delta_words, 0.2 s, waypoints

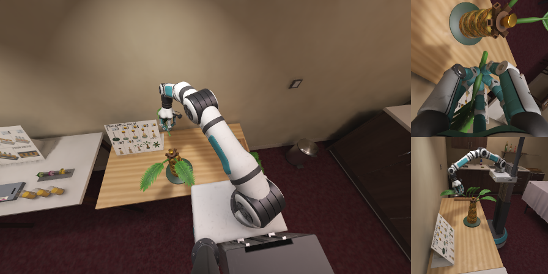R -254 731 557, -13 91 -39, -98 -19 -10, 8, tips 0 -12 146, 16 -5 145, 6 9 146, -7 11 147, -12 -4 147. Base. Camera 1909, 0 83 55, 100 0 0

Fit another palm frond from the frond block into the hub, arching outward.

R left 22 down 7 near 26 tipnear 1 ccw 11 tipleft 6 close 8t499515491i491502496m488483486r507476484l523509482 B500500500
